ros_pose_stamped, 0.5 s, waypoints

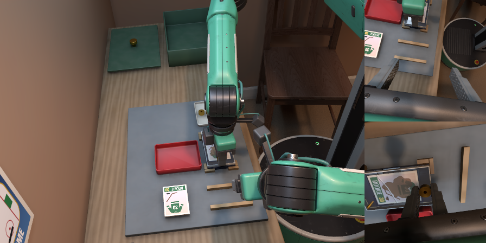R 525 238 851, 0 0 -100, -1 100 0, 20. L 489 425 986, -3 -61 -79, -100 6 -1, 90. Camera 680 830 1603, -7 -71 -70, -99 15 -6
right_pose: {position: {x: 0.5246, y: 0.2377, z: 0.8511}, orientation: {x: -0.003, y: 1.000, z: 0.000, w: 0.001}}
right_gripper: {position: 0.0196}
left_pose: {position: {x: 0.4889, y: 0.4252, z: 0.9857}, orientation: {x: 0.649, y: -0.690, z: 0.222, w: 0.231}}
left_gripper: {position: 0.0900}

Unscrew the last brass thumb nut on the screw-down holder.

right_pose: {position: {x: 0.5241, y: 0.2398, z: 0.8520}, orientation: {x: -0.438, y: 0.899, z: -0.001, w: 0.000}}
right_gripper: {position: 0.0296}
left_pose: {position: {x: 0.4888, y: 0.4255, z: 0.9856}, orientation: {x: 0.649, y: -0.690, z: 0.222, w: 0.232}}
